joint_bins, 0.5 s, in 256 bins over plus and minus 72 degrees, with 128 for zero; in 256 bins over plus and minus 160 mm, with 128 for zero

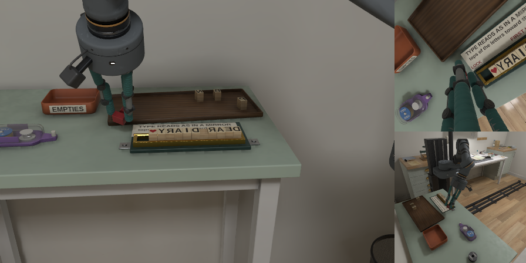R joints -38 68 47 69 -49 63 57, 580 -276 67, 0 -49 -87, -100 -4 3, 29. Torso joints 696. Camera 516 408 342, -11 -89 -43, -99 11 2

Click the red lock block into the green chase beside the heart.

92 158 141 146 52 123 165 48 128
